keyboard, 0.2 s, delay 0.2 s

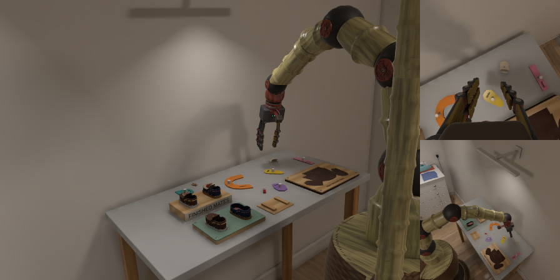R 220 442 1347, -9 96 27, 98 4 20, 54. Base. Camera 559, -2 29 96, 100 7 0

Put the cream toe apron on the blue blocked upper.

> d11 f21 w22 k6 e1 l2
